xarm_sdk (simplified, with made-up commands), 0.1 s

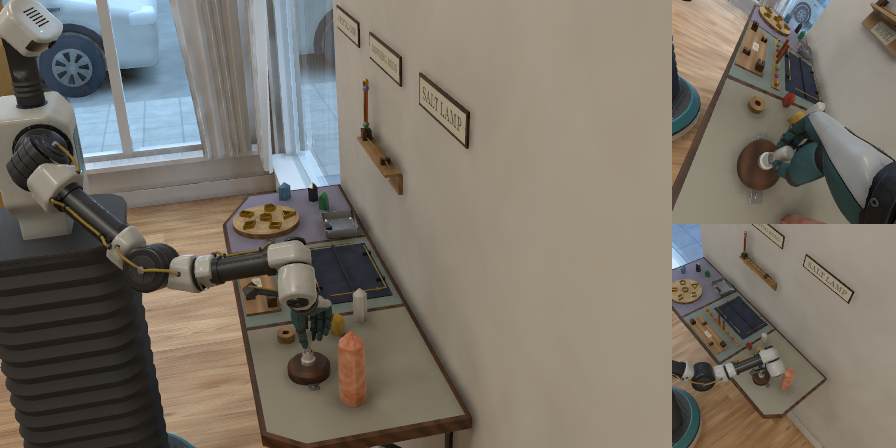R 522 -417 92, 0 0 -100, 37 93 0, 15, tips 15 31 124, 21 62 125, 4 60 125, -13 56 122, -27 57 110. Base. Camera 330 -1784 1049, 17 88 -44, 98 -21 -4
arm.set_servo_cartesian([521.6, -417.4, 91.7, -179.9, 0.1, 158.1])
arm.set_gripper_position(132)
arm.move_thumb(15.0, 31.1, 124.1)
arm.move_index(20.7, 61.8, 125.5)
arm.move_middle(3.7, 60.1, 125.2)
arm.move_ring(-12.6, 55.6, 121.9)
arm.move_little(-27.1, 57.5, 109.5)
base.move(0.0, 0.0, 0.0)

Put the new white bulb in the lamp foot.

arm.set_servo_cartesian([521.8, -416.7, 89.7, -179.9, 0.0, 142.6])
arm.set_gripper_position(0)
arm.move_thumb(16.8, 40.6, 122.3)
arm.move_index(20.9, 56.1, 123.8)
arm.move_middle(3.9, 57.6, 124.3)
arm.move_ring(-12.6, 55.7, 121.9)
arm.move_little(-27.0, 57.5, 109.5)
base.move(0.0, -0.1, 0.0)
